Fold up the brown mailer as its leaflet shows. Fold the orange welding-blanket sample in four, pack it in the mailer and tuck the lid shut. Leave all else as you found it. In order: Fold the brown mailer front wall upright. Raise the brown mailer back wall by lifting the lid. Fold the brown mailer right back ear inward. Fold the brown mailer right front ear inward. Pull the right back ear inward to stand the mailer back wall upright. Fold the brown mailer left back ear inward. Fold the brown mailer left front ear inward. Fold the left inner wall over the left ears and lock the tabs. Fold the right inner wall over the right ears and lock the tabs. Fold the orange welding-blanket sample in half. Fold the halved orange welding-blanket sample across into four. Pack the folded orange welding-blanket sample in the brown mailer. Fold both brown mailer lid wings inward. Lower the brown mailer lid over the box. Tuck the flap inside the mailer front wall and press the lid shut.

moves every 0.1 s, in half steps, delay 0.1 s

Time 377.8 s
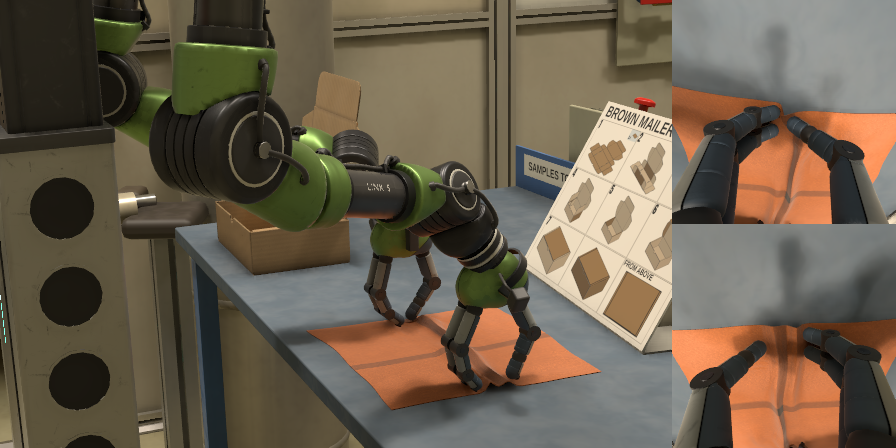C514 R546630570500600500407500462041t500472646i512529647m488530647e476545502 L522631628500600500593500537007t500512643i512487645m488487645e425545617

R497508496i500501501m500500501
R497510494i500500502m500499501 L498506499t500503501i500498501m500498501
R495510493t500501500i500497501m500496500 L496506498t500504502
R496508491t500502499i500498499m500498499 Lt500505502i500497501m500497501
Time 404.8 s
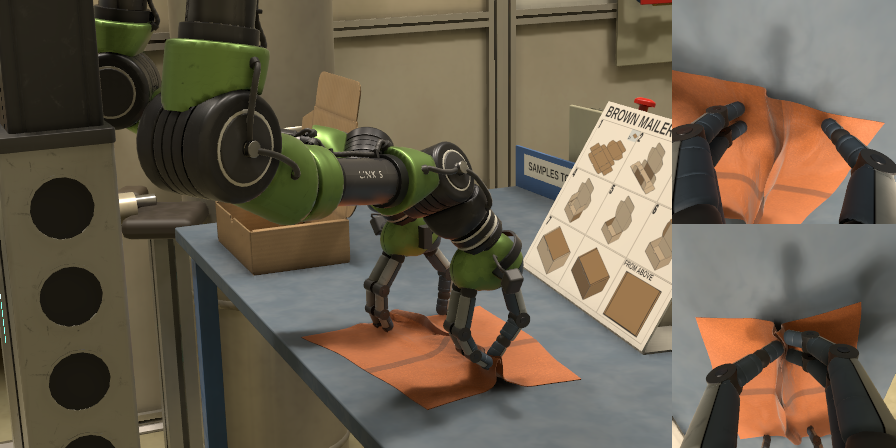C514 R545624568500600500407500463000t500491643i512508644m488508644e474544499 L525630626500600500585500552083t500551646i512450647m488452647e428546618

L501502503500494500500t500496500i500505500m500505500
L501502503500494500500t500496500i500505500m500505500
L501502503500492500500t500496500i500505500m500505500
Lt500496500i500505500m500505500
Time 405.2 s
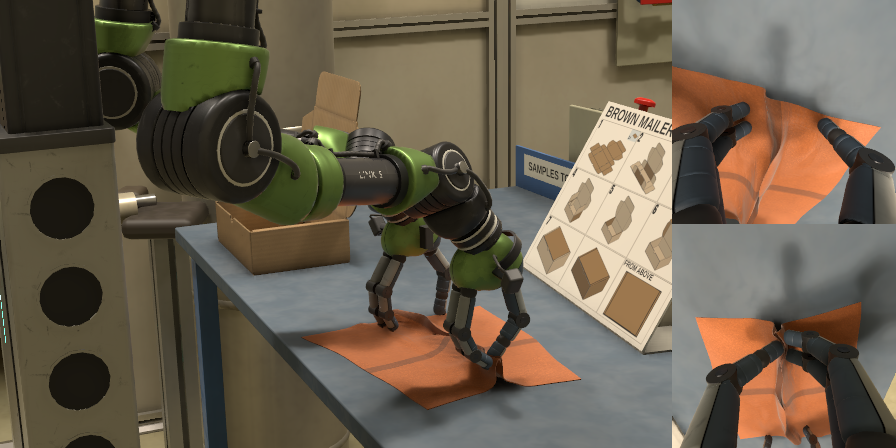C514 R545624568500600500407500463000t500491643i512508644m488508644e474544499 L525630626500600500583500556073t500546646i512456647m488457647e429546618

L501502503t500496500i500505500m500504500
L503504504500498500500t500495500i500505500m500505500
L504504505t500495500i500505500m500505500
L504504505t500495500i500505500m500505500
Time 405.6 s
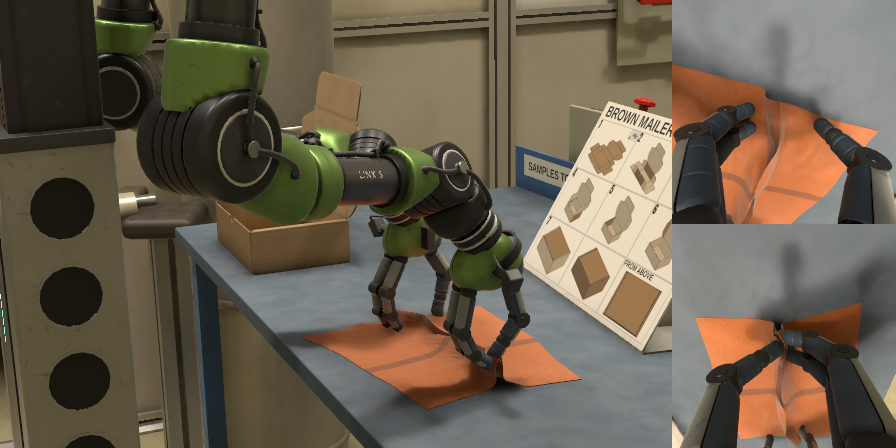C514 R545624568500600500407500463000t500491643i512508644m488508644e474544499 L525630627500600500581500558064t500542646i512461647m488461647e430546618

L503504504t500495500i500505500m500505500
L503504504t500495500i500505500m500505500
Lt500495500i500505500m500505500
L502506501t500495500i500505500
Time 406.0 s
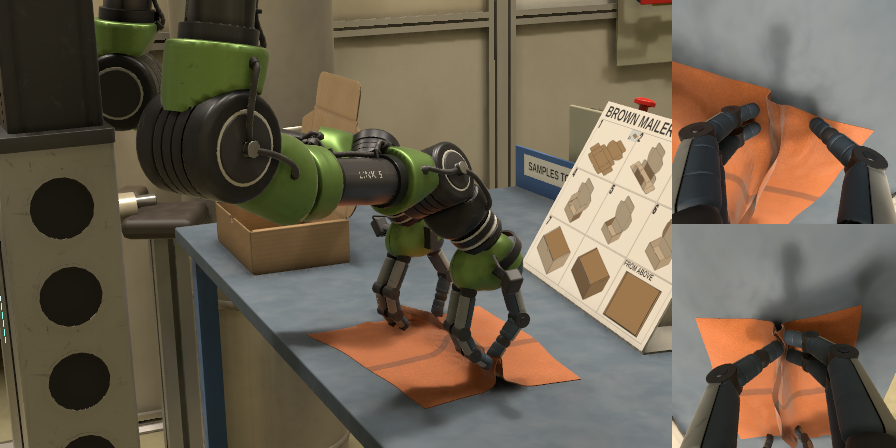C514 R545624568500600500407500463000t500491643i512508644m488508644e474544499 L527630627500600500581500559053t500537646i512466646m488467647e431546618

Lt500495500i500505500m500504500
Lt500495500i500505500m500504500
Lt500495500
Lt500493498i500505499m500505499
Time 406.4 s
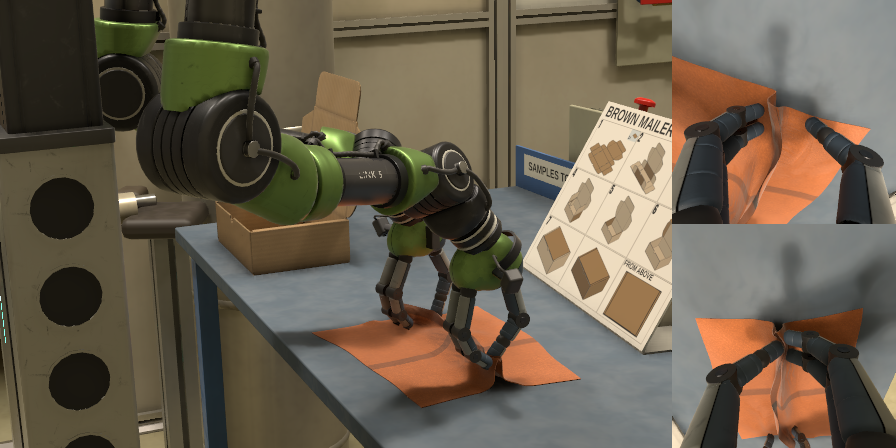C514 R545624568500600500407500463000t500491643i512508644m488508644e474544499 L527630628500600500581500559044t500532646i512471646m488471647e431546618

Lt500485496i500511498m500512498
Lt500480494i500515496m500516496
L497504501t500485495
L496502500t500490497i500510498m500510498
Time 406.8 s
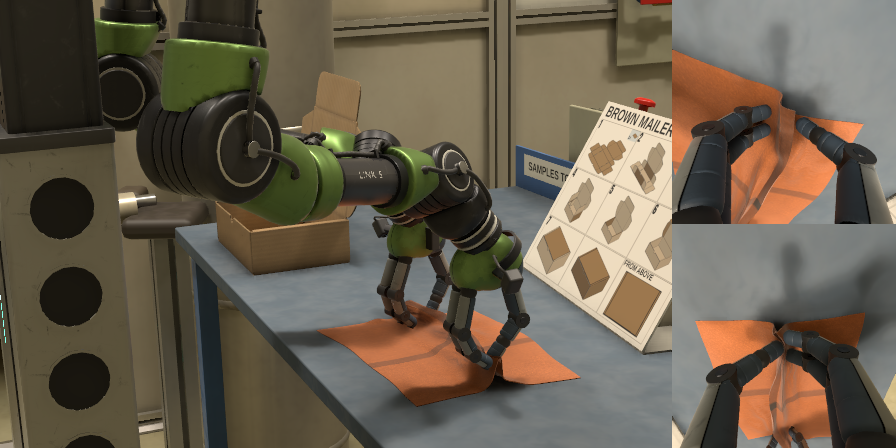C514 R545624568500600500407500463000t500491643i512508644m488508644e474544499 L527631627500600500581500559020t500518642i512481644m488481645e431546618

L495500497t500499501i500503501m500504500
L493500496t500503503i500500502m500500502
L493498496t500504504i500498502m500498502
L491500495t500503503
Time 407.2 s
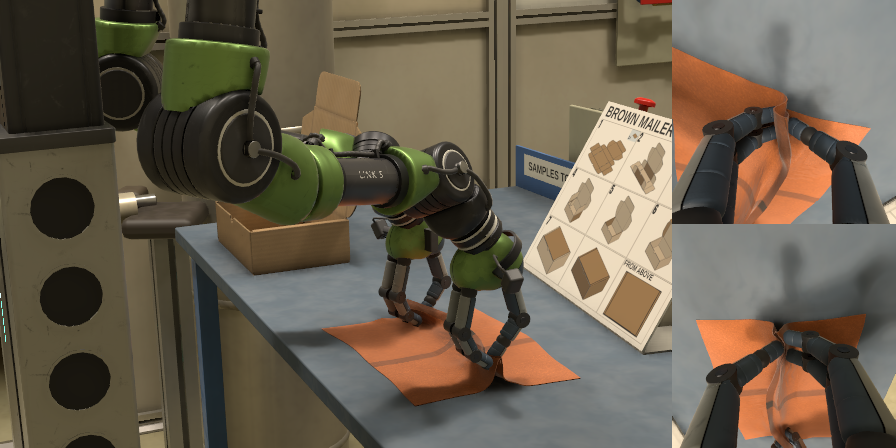C514 R545624568500600500407500463000t500491643i512508644m488508644e474544499 L526631627500600500581500559005t500511641i512489643m488489643e431546618

L491500495i500498502
L491502495t500497499i500502500m500502500
L491502495t500494498i500505499m500505499
L491502495t500488495i500509497m500510497
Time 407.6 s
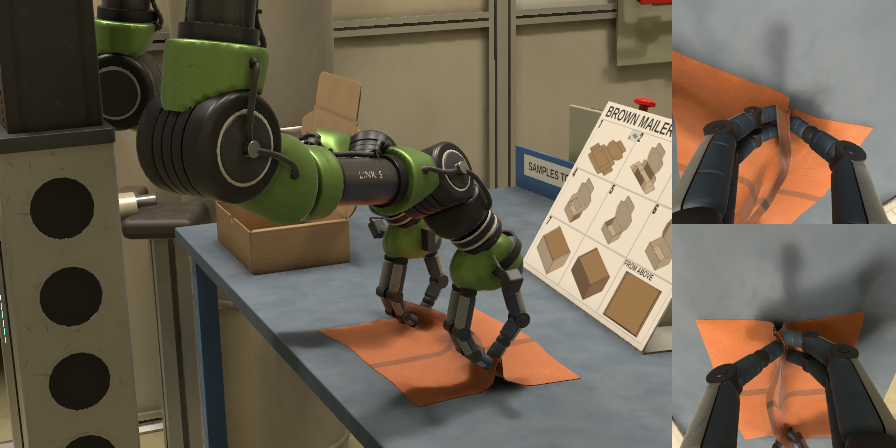C514 R545624568500600500407500463000t500491643i512508644m488508644e474544499 L525631627500600500581500559008t500513643i512488645m488488645e430546618

L492502493t500486494i500511496m500511496
L492500493i500510496m500510496
L492500493t500489495m500510496
L493500496t500489495i500509497
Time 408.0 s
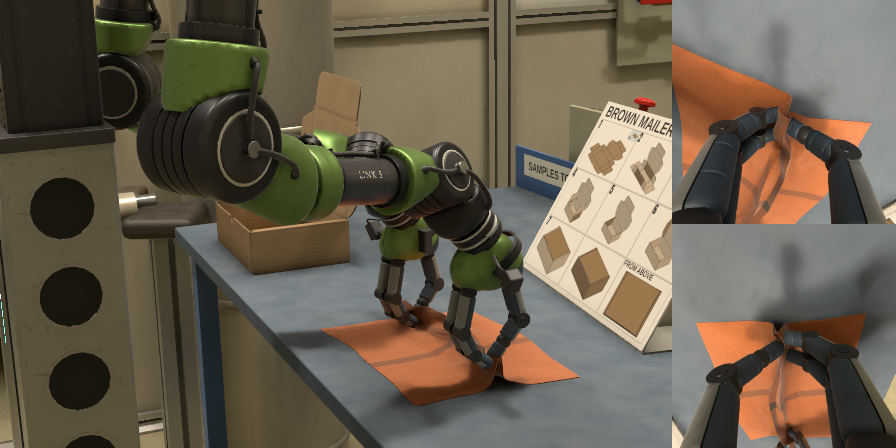C514 R545624568500600500407500463000t500491643i512508644m488508644e474544499 L524631626500600500581500559000t500507641i512493643m488493644e429546619

L493500496m500510496
hold
Lt500489495i500509496m500510496
hold
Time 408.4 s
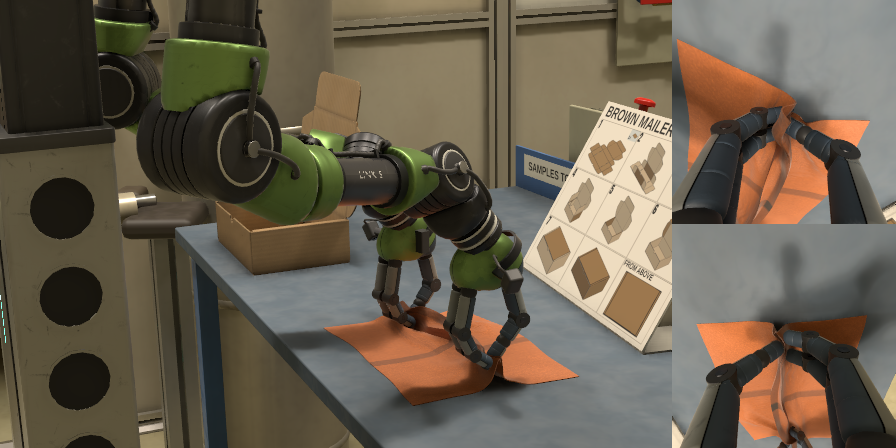C514 R545624568500600500407500463000t500491643i512508644m488508644e474544499 L523631625500600500581500559000t500506641i512494644m488494644e428546619

Lm500510496
hold
Li500510496
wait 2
L497494501500504500500m500511496
R496498500 L495488502500508500500
R492498498 L492478502500516500500t500488494
R488498498 L489470503500520500500m500511495
R486496497 L487466502500522500500
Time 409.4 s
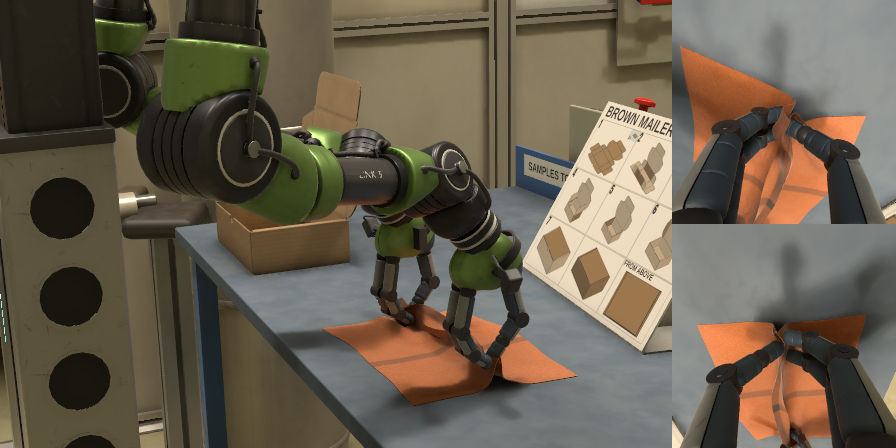C514 R544624568500600500407500463000t500491643i512508644m488508644e474544499 L523629625500600500583500555000t500506642i512494644m488494645e427545619

R487492495 L487464502500522500500
R495480497 L487462502501520498500
R504470502 L484460500500518500500
R500460500 L483458498500514500500
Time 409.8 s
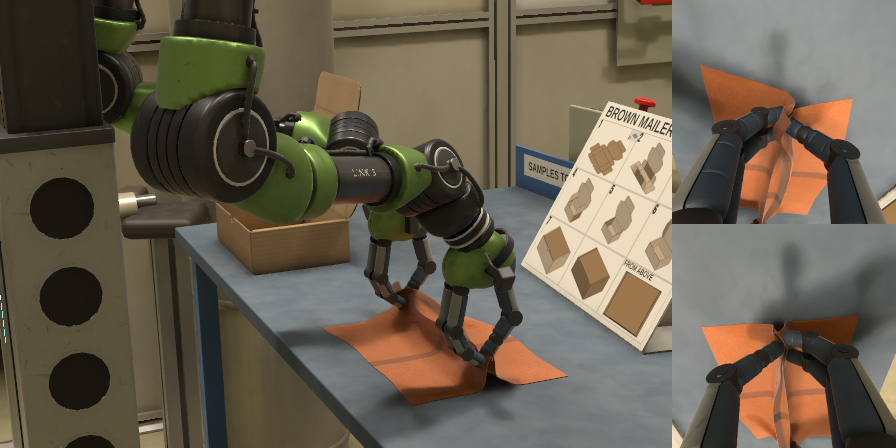C514 R542623568500600500407500463000t500491643i512508644m488508644e473544497 L521623626500600500590500544000t500506642i512494644m488494645e422544618

R491454495 L480456496
R481452489 L479452493500504500500
R477450487 L475448491
R475448488 L474448490
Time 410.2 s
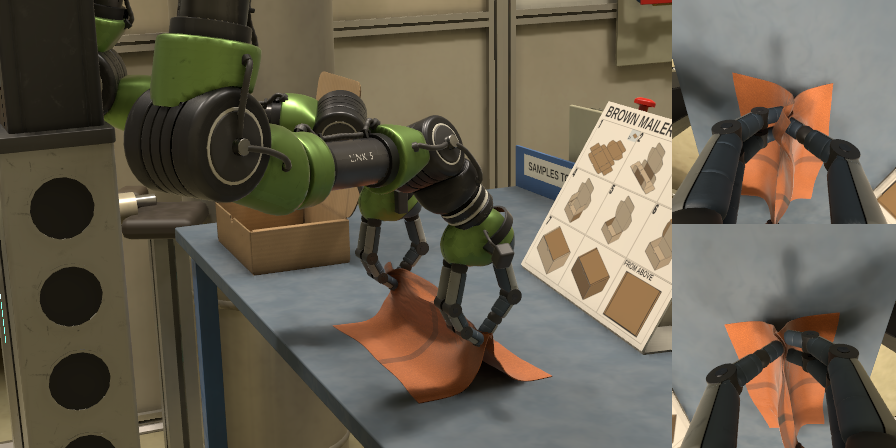C514 R542615567500600500407500463000t500491643i512508644m488508644e472543495 L518616625500600500593500538000t500506642i512494644m488494645e417543618

R475448488 L474448490
R476448489 L474448490
R477448487 L475448491
R477448487 L475448491
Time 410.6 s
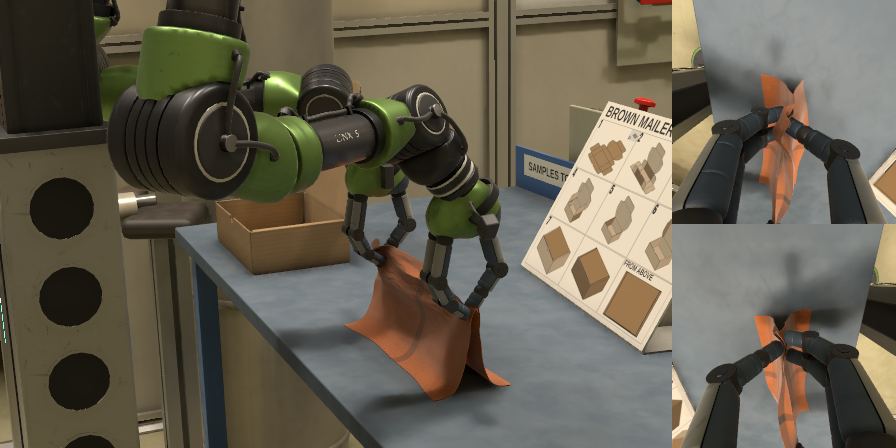C514 R537606565500600500407500463000t500491643i512508644m488508644e469541490 L513606623500600500593500538000t500506642i512494644m488494645e411541619

R477448487 L475450491
R481458489 L479458493
R486468492 L485468494
R491482495 L490482497
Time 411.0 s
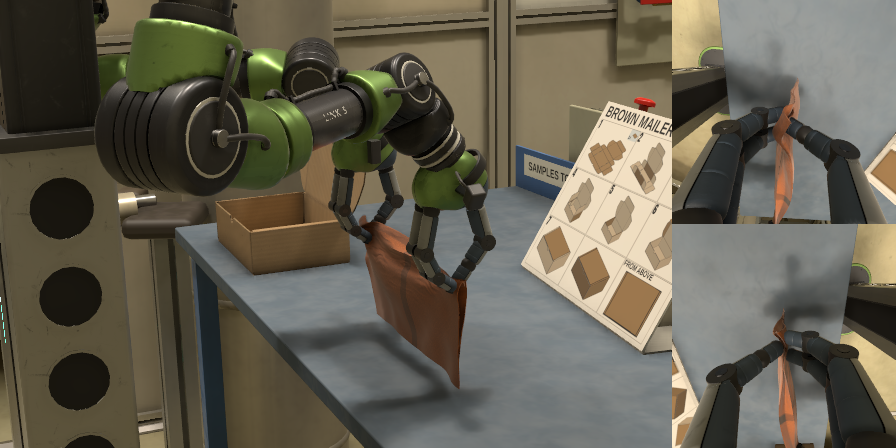C514 R534597563500600501407500463000t500491643i512508644m488508644e468540486 L509598622500600500593500538000t500506642i512494644m488494645e407539620

hold
hold
hold
hold
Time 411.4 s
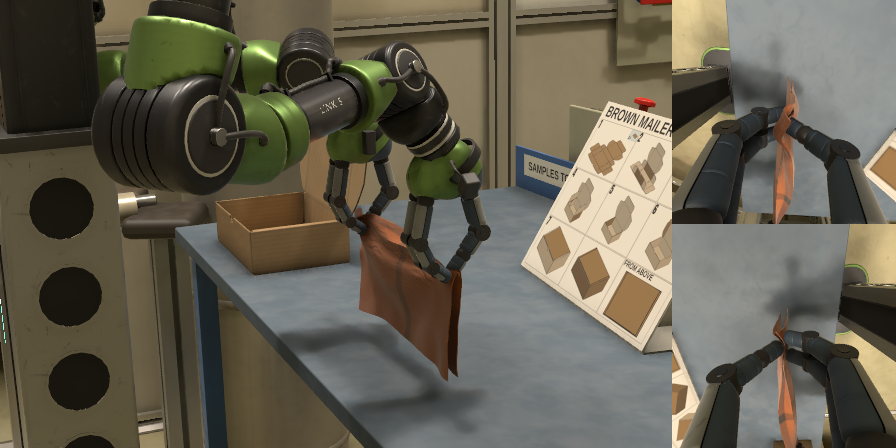C514 R532595563500600500407500463000t500491643i512508644m488508644e468539485 L508595621500600500593500538000t500506642i512494644m488494645e406538621

hold
hold
hold
hold
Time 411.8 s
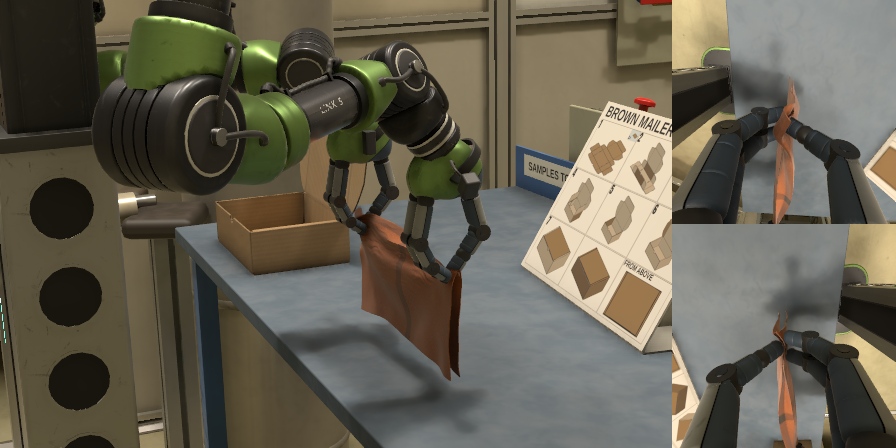C514 R532595563500600500407500463000t500491643i512508644m488508644e468539485 L508595621500600500593500538000t500506642i512494644m488494645e406538621

hold
hold
hold
hold
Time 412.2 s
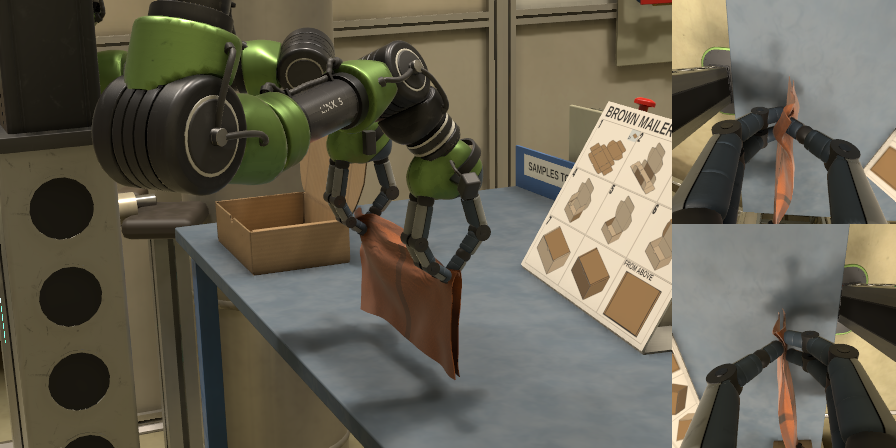C514 R532595563500600500407500463000t500491643i512508644m488508644e468539485 L508595621500600500593500538000t500506642i512494644m488494645e406538621

hold
hold
R506508501499500502500 L507506504
R513516505498500504500 L515514506499500502500
R522528510496500507500 L525524509499500506500
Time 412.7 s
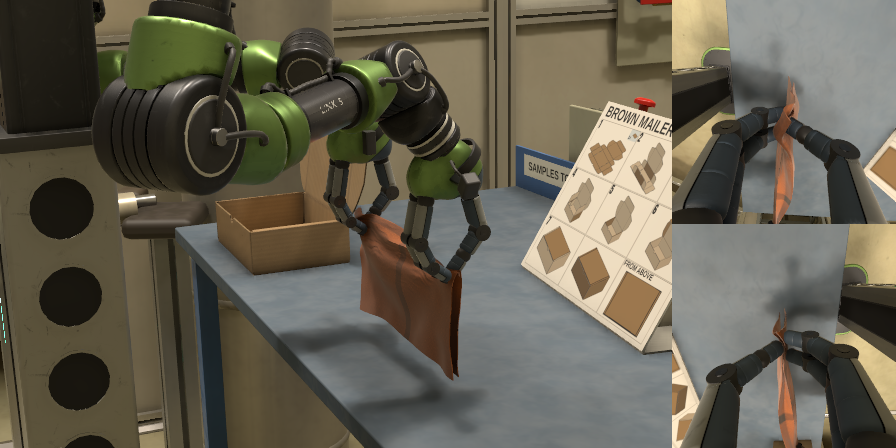C514 R533595563500600500407500463000t500491643i512508644m488508644e468539485 L508595621500600500593500538000t500506642i512494644m488494645e406538621

R529534514495498509500 L531532510498500508500
R534538517494500511500 L534534512497500510500
R536538518494500511500 L533536514494500511500
R534536517496500511500 L533534516493500512500
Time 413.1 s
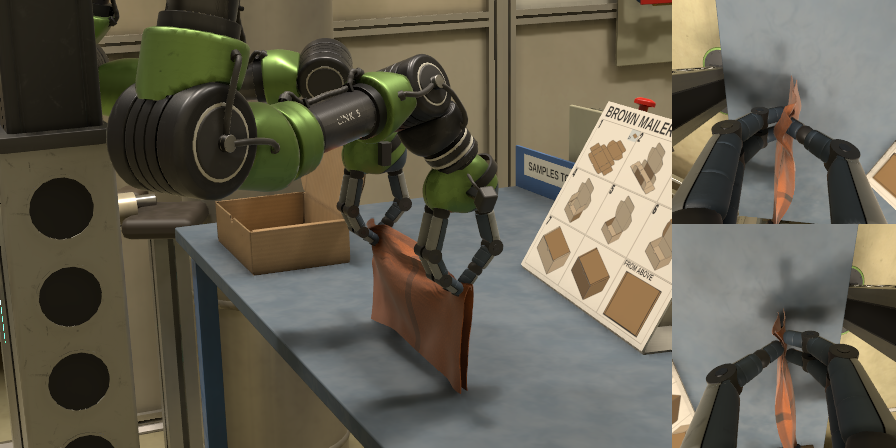C514 R537600565495600498408494462000t500491643i512508644m488508644e470542492 L513600623496600499593504537000t500506642i512494644m488494645e413541619

R533536514495500513500 L533534516495500513500
R533536514495500513500 L533534516495500513500
R535536515495500513500 L533534514495500513500
R534534517495500513500 L533534514495500513500
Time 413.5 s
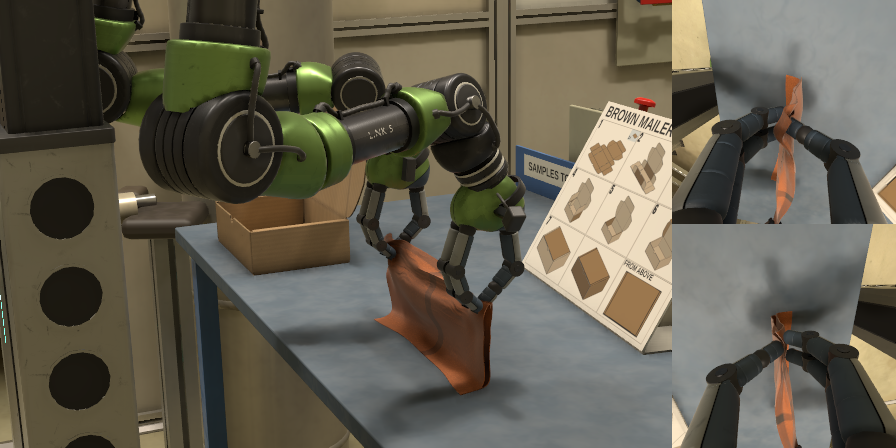C514 R543607568487599494408486463000t500491642i512508644m488508644e475545501 L519606625488599495592513537000t500506642i512494644m488494645e423544617

R535534515494500515500 L533534514495500513500
R533534514494500515500 L533534516495500513500
R533534514493500517500 L533534516494500515500
R533534516493500517500 L533532516493500517500
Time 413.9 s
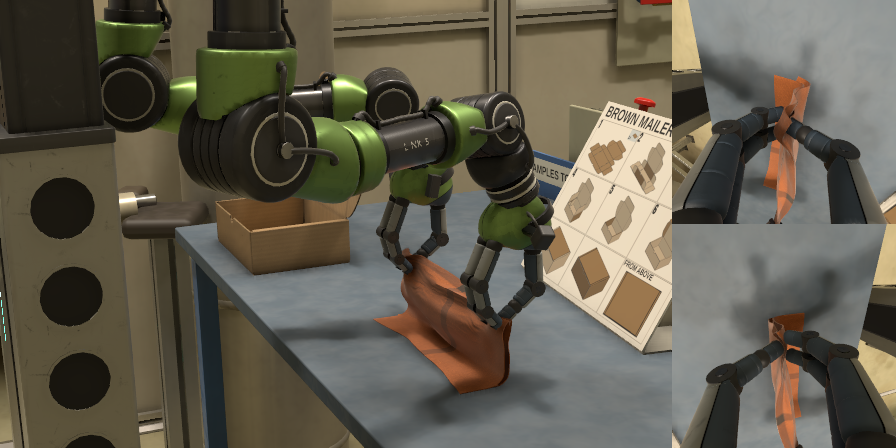C514 R549613571478597491410476463000t500491642i512508644m488508645e483547510 L524613628479597492590522536000t500506642i512494644m488494645e435547617

R533534516493500517500 L533532516493500517500
R533534514492500518500 L533532514493500517500
R533534514492500518500 L531534515493500517500
R533532514492500518500 L533534514492500518500
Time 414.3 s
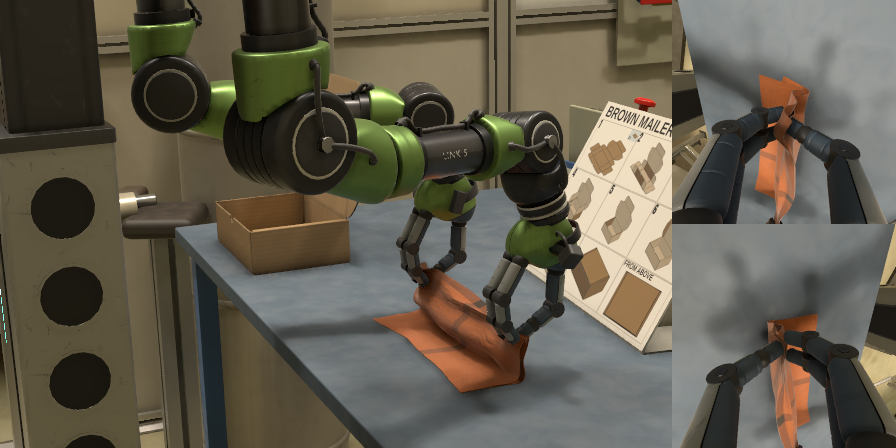C514 R555620573468594487413465465000t500491642i512508644m488508645e492547519 L530619631469594488588533535000t500506642i512494644m488494645e448547618

R533530516493500517500 L533532516492500518500
R533526516493500517500 L537530516492500518500
R531524515494500515500 L535526515492500518500
R526518510495500513500 L531522515494500515500
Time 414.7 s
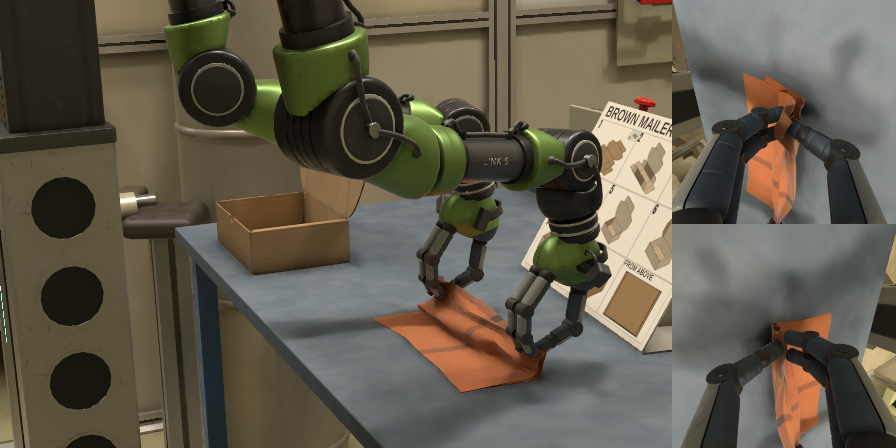C514 R560625576457589482418454467000t500492642i512508644m488508645e504545528 L536625633458589483583545533000t500506642i512494644m488494645e462546621

R519512506495500509500 L522514510496500511500
R511506504497500505500 L511508506
L504502502499500502500
hold
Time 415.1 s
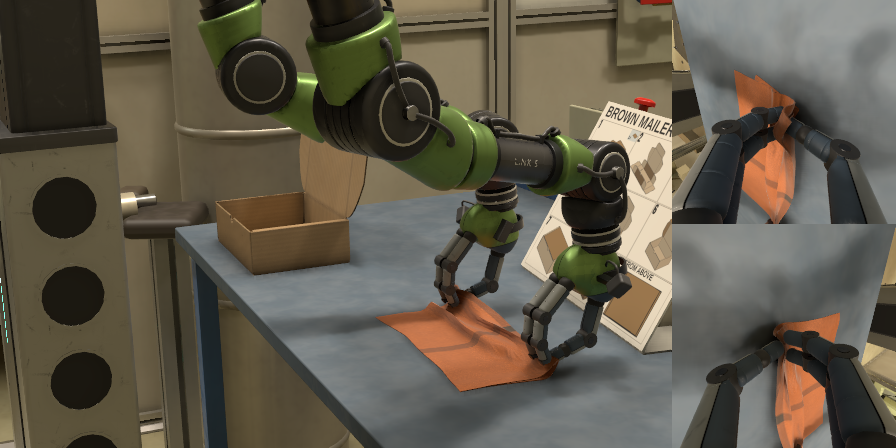C514 R564628578451585479421447468000t500492642i512508644m488508645e512543534 L541628635451585480579553532000t500506642i512494644m488494645e474543624

R496498498
hold
hold
R502500501 L502498501500498500500
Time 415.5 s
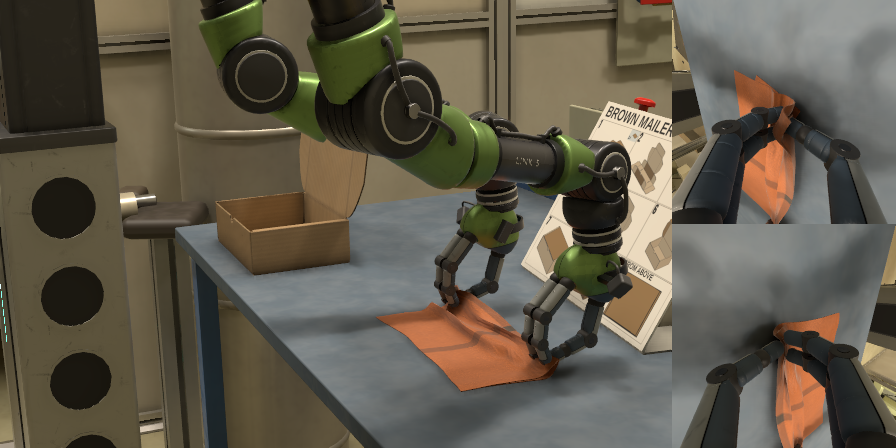C514 R564628578451585480421447468000t500492642i512508644m488508645e513542534 L541628635451585480579553532000t500506642i512494644m488494645e474543624

R505498503 L505498503500496500500
R509498505500498500500 L511498504500494500500
R512498507 L515498506500494500500
R514498508500496500500 L515498506500492500500
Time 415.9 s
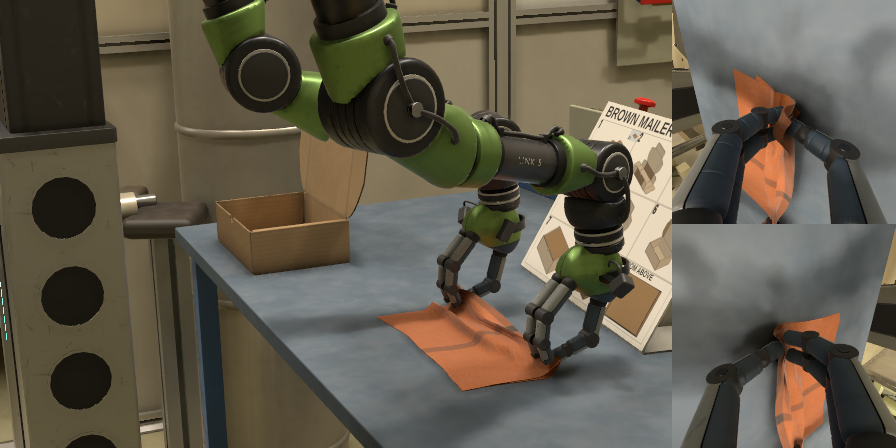C514 R565628578451585479422447468000t500492642i512508644m488508645e514542535 L542628636452585479578553533000t500506642i512494644m488494645e475542624

R514498508 L517498507500492500500
R512498507500496500500 L517498507500492500500
R512498507 L517498507500492500500
R511498506 L513498505500492500500
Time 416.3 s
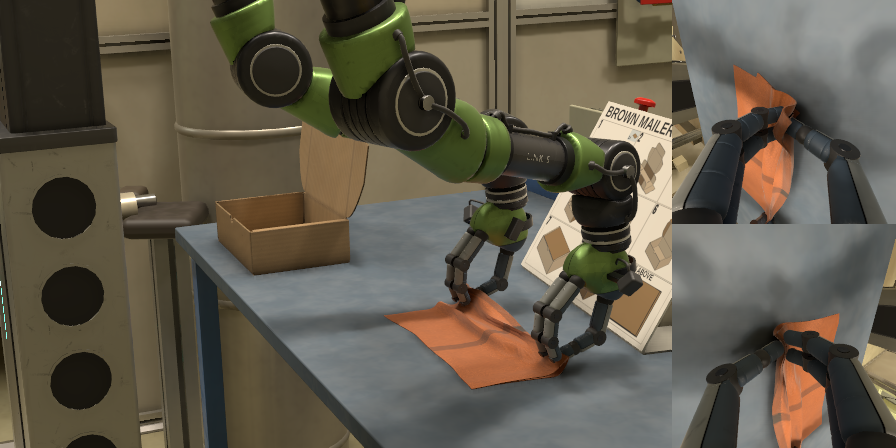C514 R568628580451585478422447467000t500492642i512508644m488508645e517541537 L545628637452585477576553537000t500506642i512494644m488494645e479541625

R507498504501498498500 L510498503
L504500502
R500498500
R498500499500500500500
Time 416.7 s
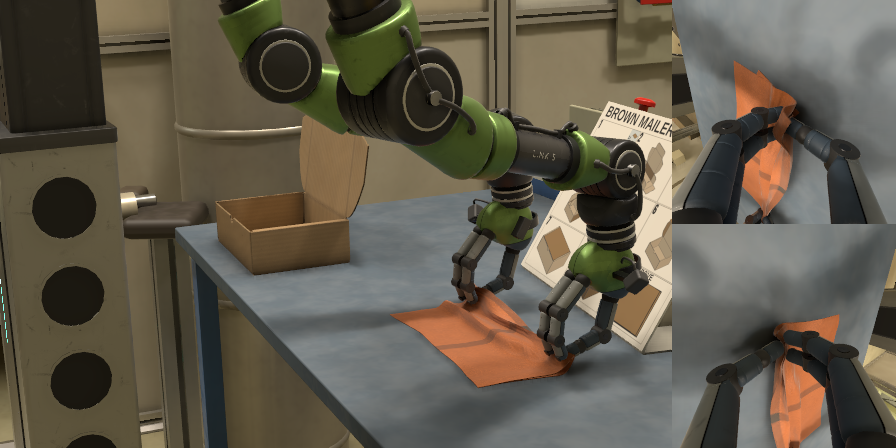C514 R570628580452585478423447465000t500492642i512508644m488508645e518540538 L547628638453585475575553539000t500506642i512494644m488494645e482540626

hold
hold
R500496500 L500498500500498500500
Rt500508496i500494497m500493497 L500496500t500493497i500505498m500506497
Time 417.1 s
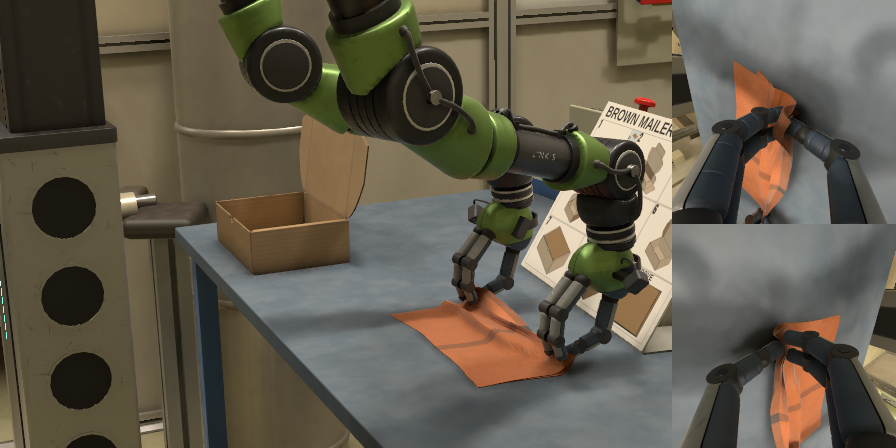C514 R570628580452585478423447465000t500492642i512508644m488508645e518540538 L547628638453585475575553539000t500506642i512494644m488494645e482540626

R502494501t500498501i500502501m500502500 L502494501500496500500t500503502i500497501m500497501
Rt500491503i500509502m500508502 L502494501t500510504i500490503m500490502
R504494502t500487503i500512502m500512502 L505494503501496498500t500514504i500486503m500487502
R504494500t500490503i500509502m500509502 L507494504t500510503i500491502m500491502
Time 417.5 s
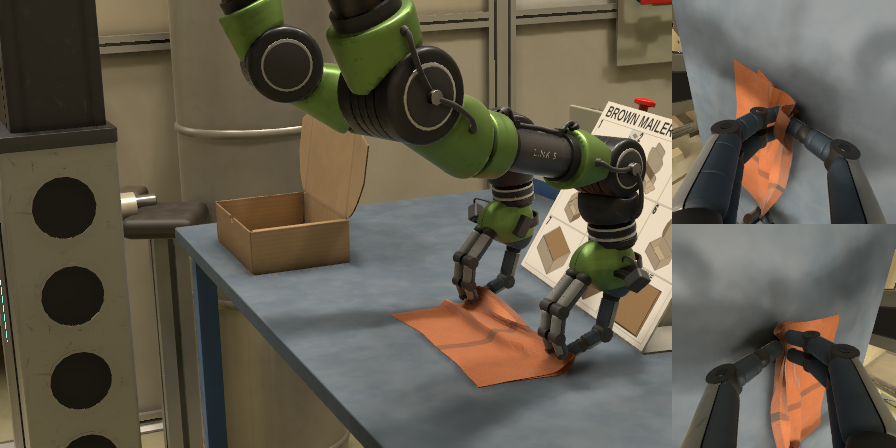C514 R570628581452585478423447465003t500490643i512510645m488510645e519540538 L548628638453585474574553541000t500509643i512492645m488492645e482540626

R506492501501500498500t500491501i500509501m500509501 L511492504500496500500t500509501i500491501m500491501
R508492502t500496500i500504500m500504500 L513492505500496500500t500503500i500497500m500496500
R508494502502500496500t500495500i500505500m500506500 L515494506500496500500t500506500i500494500m500494500
R510494503501500494500m500503500 L515494506500496500500t500502500i500497500m500497500
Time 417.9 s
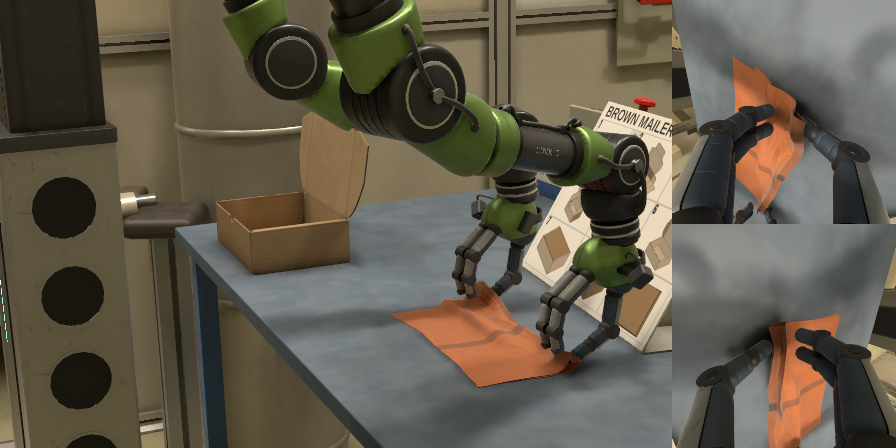C514 R571627581452585478422448465026t500478646i512521647m488521647e519539539 L550627639454585473574553542024t500521646i512480647m488480647e484539627

R507492504501500494500t500496500i500504500m500504500 L518494508500496500500t500505500i500494500m500495500
R507490504502500492500t500497500i500503500m500503500 L520494509500496500500t500503500i500497500m500497500
R505486503504500493500 L520496509500496500500t500504500i500496500m500496500
R504482502505500491500 L520492509500496500500
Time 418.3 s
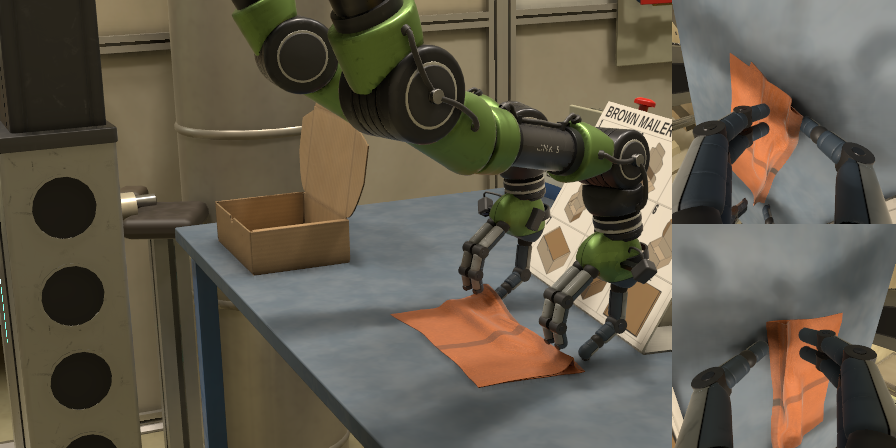C514 R573626582455587479421450465034t500474646i512525647m488525647e519540538 L553626640455585472572553544033t500526646i512475647m488476647e488537628

R502474501505500491500i500501500 L517488507
R500470500503500490500 L513482505501498498500
R498466499502500492500 L508478502501498498500
R498466499502500492500 L505474503
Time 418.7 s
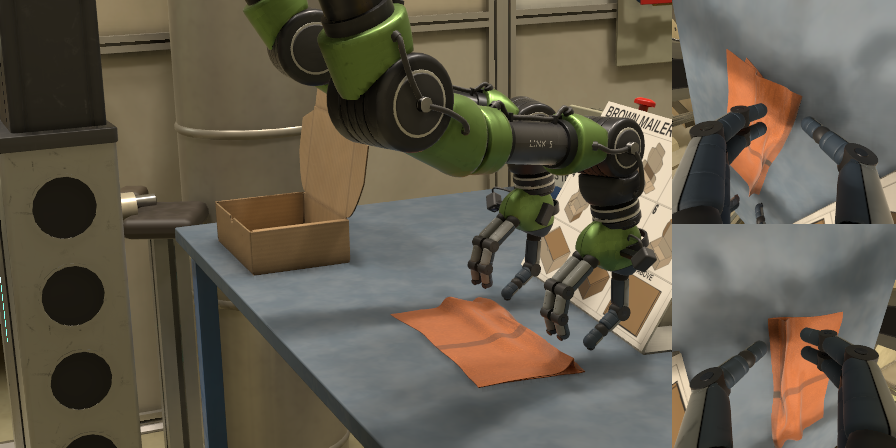C514 R574623582459589481418455464036t500473646i512526647m488526647e515541536 L557625642455585471572553545037t500528646i512473647m488474647e491535630

R498476499503500495500 L502480501
R498486499
hold
hold
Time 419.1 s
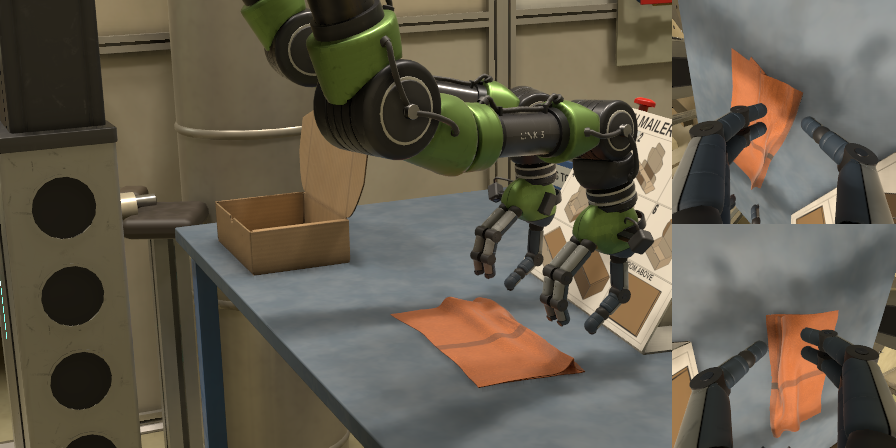C514 R574618582463591483416459463037t500473646i512526647m488526647e512543534 L558621642456585471572552546037t500528646i512473647m488473647e490535629

hold
L496498498503502495500t500498500i500502500m500502500
L493498496507502488500i500502499m500501499
L489498494512504479500t500494499i500505499m500504499
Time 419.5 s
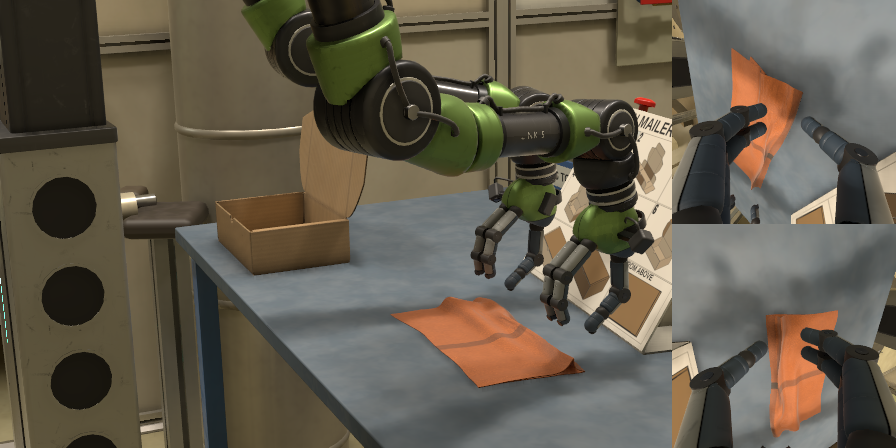C514 R574618582463591483417459463037t500473646i512526647m488526647e512543534 L558621642456585471572552546037t500528646i512473647m488473647e490536629

L486498492515504472500t500496500m500504500
L484498491516506470500t500493498i500505499m500505499
L484500491517506468500t500498500i500503500m500502500
L486500492517506468500t500497499i500502500m500502500
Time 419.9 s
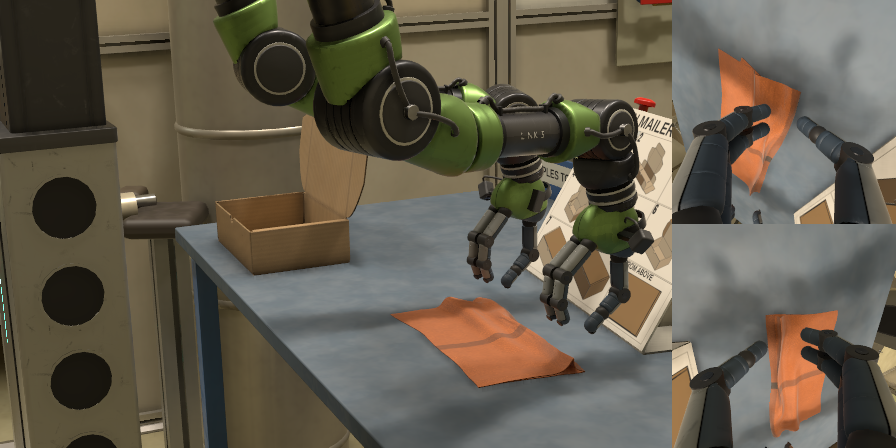C514 R574618582463591483417459463037t500473646i512526647m488526647e512543534 L556621641469593480580537548027t500522645i512478646m488478646e478542625

L486500492519506469500t500493498i500505499m500505499
L486500492519506469500t500499500i500501500m500501500
L484500491517508468500t500494499i500505499m500504499
L484502491518508467500t500502502i500501501m500501501
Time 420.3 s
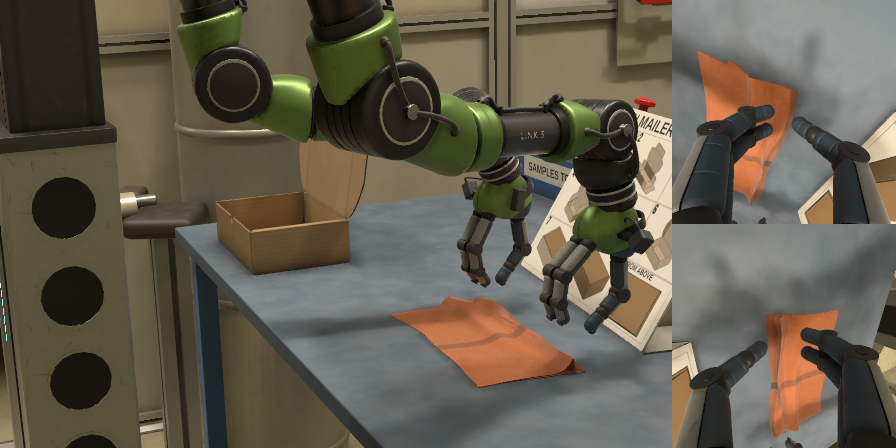C514 R574618582463591483417459463037t500473646i512526647m488526647e512543534 L555621640486599491586516548018t500517644i512482646m488481646e464546621

L484502491517506468500t500497500i500502500m500503500
L486504492517506468500t500501501i500501501m500501501
L487506491515506472500t500496499i500503499m500503499
L489516494512504479500t500490497i500508498m500507498
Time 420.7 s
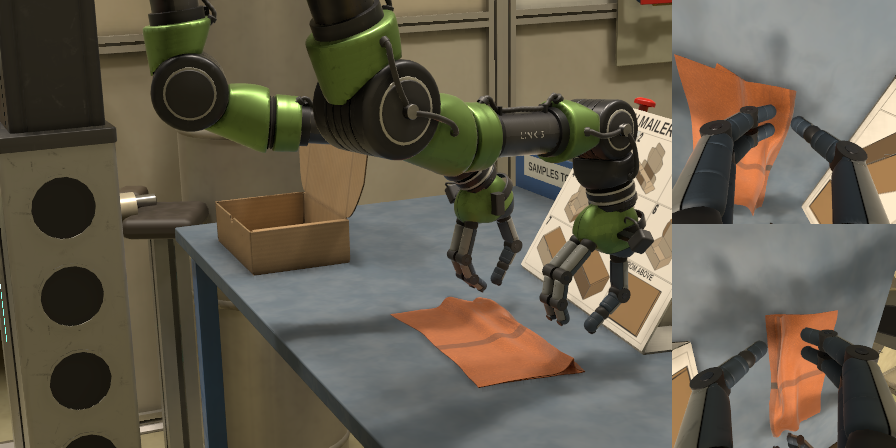C514 R574618582463591483417459463037t500473646i512526647m488526647e512543534 L553622639505600502589494544016t500516645i512483646m488483646e451547618

L493526496507502488500t500499500i500501500m500501500
L496530498t500504501i500498501m500499501
L498526499
hold
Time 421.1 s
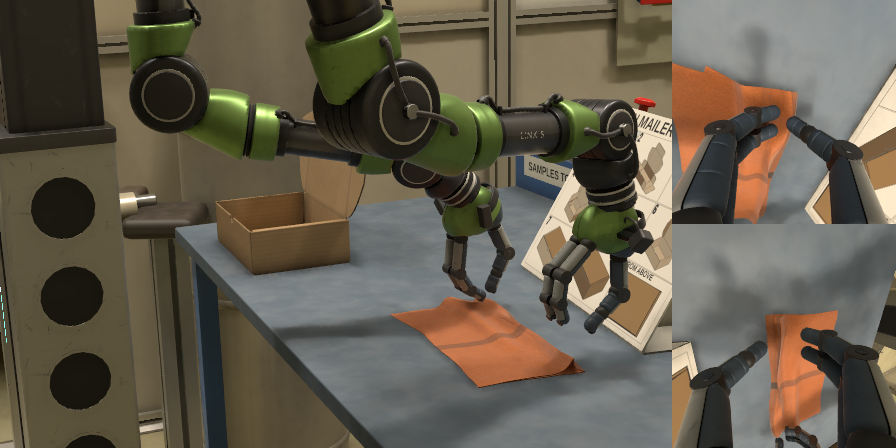C514 R574618582463591483417459463037t500473646i512526647m488526647e513542534 L552625639515599507589484542007t500511644i512487645m488486645e446547618

hold
hold
hold
L498500499
hold
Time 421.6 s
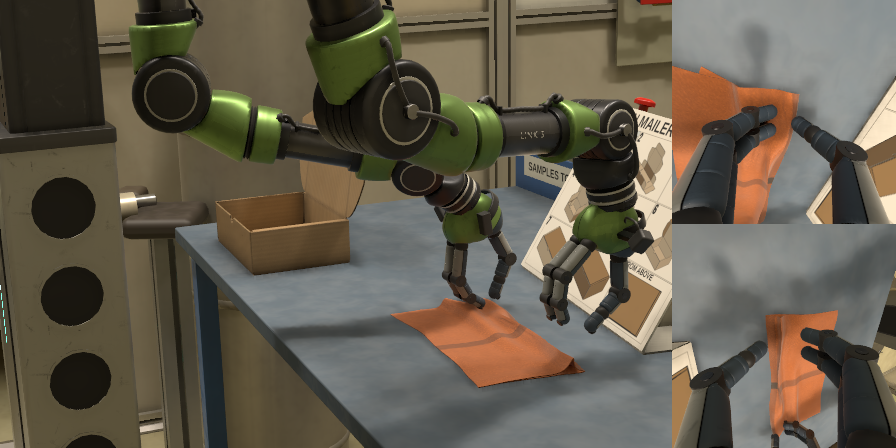C514 R574618582463591483417459463037t500473646i512526647m488526647e512542534 L552628639515599507589483542015t500517645i512484646m488484646e446547618

hold
L498502499
hold
L498502499
L500500500
L504500502
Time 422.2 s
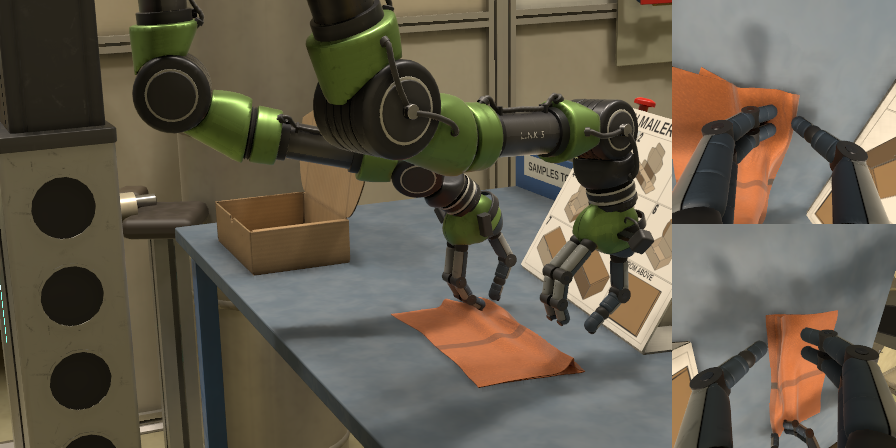C514 R574618582463591483417459463037t500473646i512526647m488526647e512542534 L552628639515599508589483542015t500517645i512484646m488484646e447547618

L507500504
L510502503
L511502504
L513502505
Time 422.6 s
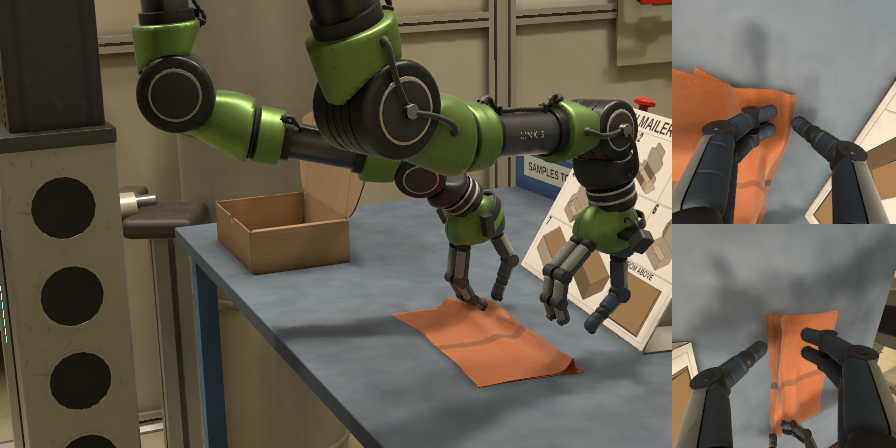C514 R574618582463591483417459463037t500473646i512526647m488526647e512542534 L553629639515599507589483542015t500517645i512484646m488484646e448547618

L515500506
L515500506
L515500506
L513498505
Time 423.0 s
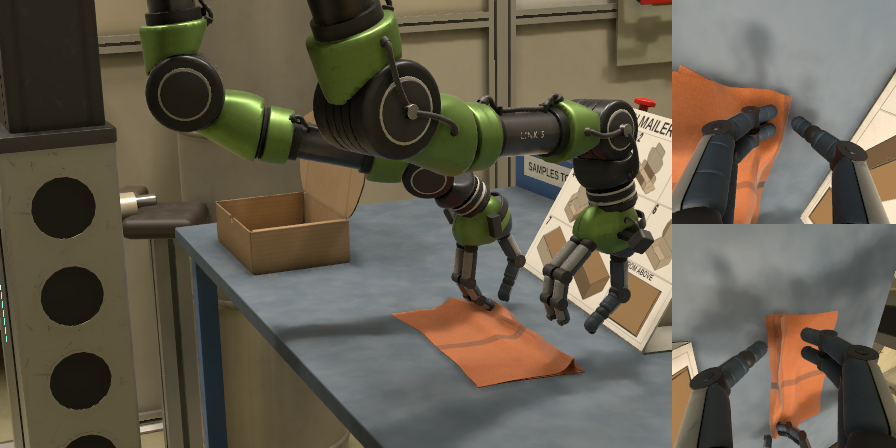C514 R574618582463591483417459463037t500473646i512526647m488526647e512542534 L556629640515599507589483542015t500517645i512484646m488484646e451547618

L513498505
L513498505
L513500505
L513500505
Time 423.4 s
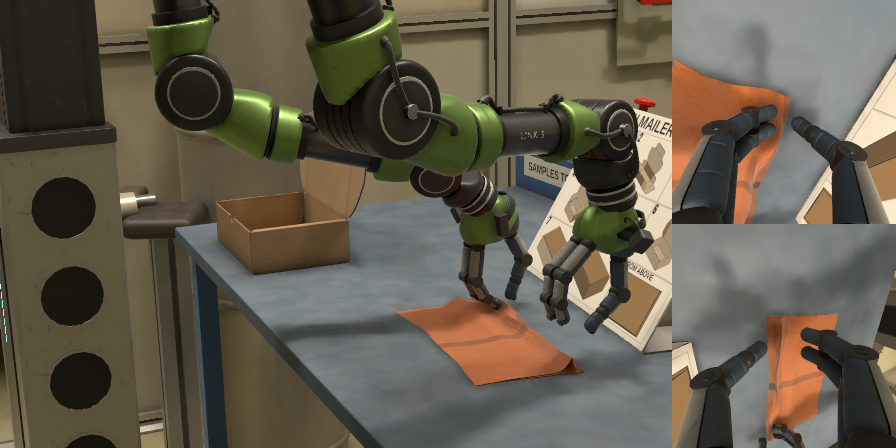C514 R574618582463591483417459463037t500473646i512526647m488526647e512542534 L558629641515599507589483542015t500517645i512484646m488484646e454547619

hold
L504498502
hold
hold
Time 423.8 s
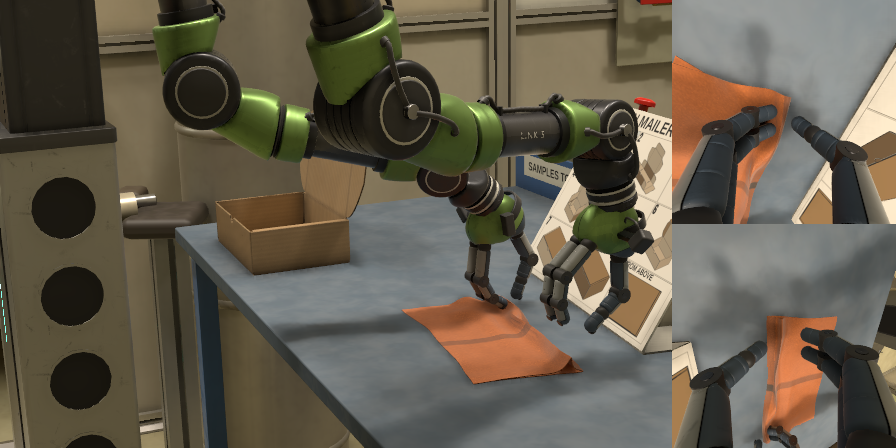C514 R574618582463591483417459463037t500473646i512526647m488526647e512543534 L560629642515599507589483542015t500517645i512484646m488484646e456547619

R492500498502502496500 L496486498t500501500i500499500m500499500
R486500497502504492500t500498500i500502500m500502500 L495474497t500503500i500497500m500497500
R477502496504506489500 L490458497
R471502495504506484500t500497500i500503500m500503500 L486448497t500504500i500496500m500496500
R466504495507508483500 L478446499
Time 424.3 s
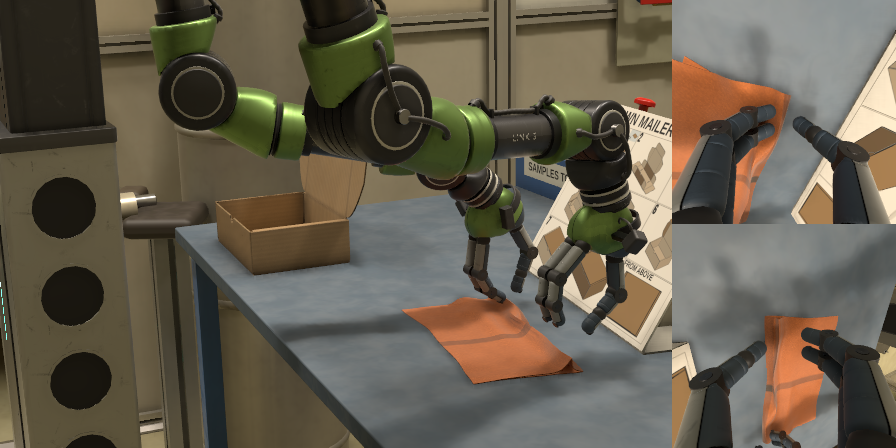C514 R573618582466593484414463464039t500471646i512528647m488527647e509544532 L560626642515599507589483542019t500519645i512482646m488482646e454547619

R464504494505508482500t500497500i500502500m500503500 L469450503499498502500t500504500i500496500m500495500
R466504495508508482500t500498500i500502500 L458460509497496505500
R466504495506508481500t500497500i500503500m500503500 L449466513496494507500t500504500i500495500m500495500
R466504495508508482500t500498500 L444472515496494507500m500497500
